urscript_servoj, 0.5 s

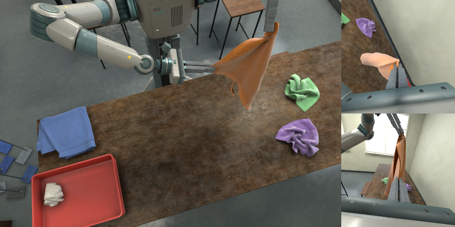R joints 135 34 -130 117 55 18 -122, 563 55 526, 17 95 -26, 98 -17 1, 3. L joints 128 45 -71 102 -82 100 -48, 572 225 689, 62 -17 -76, 71 -28 64, 4. Torso joints 855. Base. Camera 1010 -206 1238, -40 8 -91, 27 96 -4
servoj([2.3503, 0.5969, -2.2650, 2.0376, 0.9640, 0.3086, -2.1323]) # right
rq_move(249) # right
servoj([2.2370, 0.7835, -1.2350, 1.7797, -1.4227, 1.7433, -0.8364]) # left
rq_move(248) # left
set_torso([0.855])
set_base([0.000, 0.000, 0.0000])

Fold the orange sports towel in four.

servoj([2.7085, 0.3613, -2.5427, 1.9416, 0.6270, 0.4723, -1.7203]) # right
rq_move(255) # right
servoj([2.1930, 0.8394, -1.2407, 1.8629, -1.4394, 1.7076, -0.8189]) # left
rq_move(255) # left
set_torso([0.854])
set_base([0.000, 0.000, 0.0001])
